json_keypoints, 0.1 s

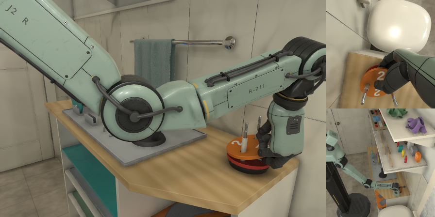R 729 -72 82, 23 77 -60, -11 -59 -80, 30, tips 19 34 149, 30 82 149, 8 84 150, -13 51 73. Base. Camera 224 -427 345, 45 84 -29, 88 -47 1
{"arm": {"points": [700.9, -163.8, 153.8, 731.5, -57.1, 101.7, 726.1, -86.7, 61.9], "thumb": [18.6, 33.5, 148.7], "index": [30.5, 81.6, 149.0], "middle": [8.0, 83.6, 149.9], "ring": [-13.4, 50.5, 73.2]}, "base": [0.0, 0.0, 0.000]}

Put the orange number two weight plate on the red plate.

{"arm": {"points": [704.1, -151.1, 156.3, 732.9, -53.7, 88.0, 725.8, -87.8, 53.8], "thumb": [18.9, 32.9, 148.7], "index": [30.5, 79.3, 150.0], "middle": [8.3, 81.9, 148.6], "ring": [-13.4, 49.0, 78.8]}, "base": [0.1, 0.0, 0.000]}
